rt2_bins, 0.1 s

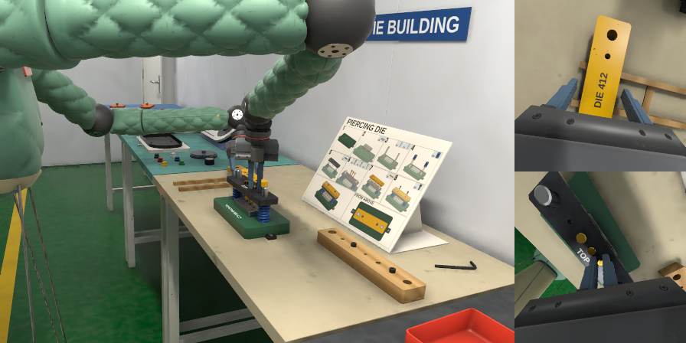R 683 -44 971, 3 8 -100, 90 -43 -1, 10. L 838 315 890, -1 -41 -91, -100 3 0, 80. Base. Camera 141 -1060 1315, 46 85 -26, 88 -46 4

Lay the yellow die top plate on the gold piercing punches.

0 128 128 128 128 128 128 194 128 128 128 128 128 128 163 128 128 128
